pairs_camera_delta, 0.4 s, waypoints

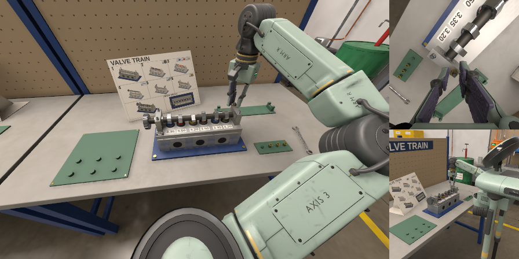R 161 -111 515, 0 71 70, -75 -47 47, 20. Base. Head -7 45. Camera 459, 0 -71 -70

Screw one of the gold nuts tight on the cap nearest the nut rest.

position x=+2 y=+0 z=+0 rotation rx=+0.0 ry=-27.1 rz=-26.7 | base forward=+0 left=+0 turn_left=+0.0 | head pan=+0.1 tilt=+0.0
